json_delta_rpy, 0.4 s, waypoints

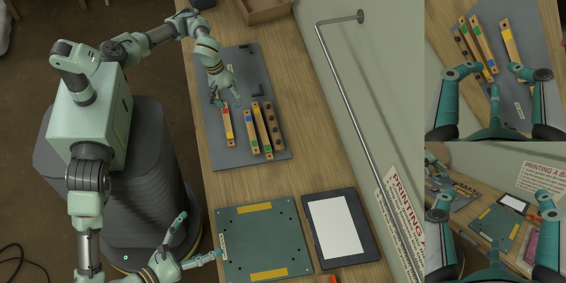R 357 -381 286, 73 64 -25, 53 -76 -38, 142, tips 0 -82 147, 71 41 147, -71 41 147. L 440 183 146, 31 -22 -92, -93 -27 -25, 50, tips 0 33 146, 29 -16 146, -29 -16 146. Base. Camera 465 -700 1347, -6 51 -86, 100 2 -6

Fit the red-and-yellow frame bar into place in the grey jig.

{"right": {"position": {"x": 0.5, "y": -0.5, "z": -0.4}}, "left": {"position": {"x": -12.0, "y": -12.7, "z": -77.9}, "rotation": {"roll": 13.6, "pitch": 18.0, "yaw": -2.3}, "grip": 0.36, "thumb": {"thumb_x": 0.0, "thumb_y": -0.2, "thumb_z": -0.4}, "index": {"index_x": 0.6, "index_y": -0.4, "index_z": 0.1}, "middle": {"middle_x": -0.6, "middle_y": -0.4, "middle_z": 0.1}}}
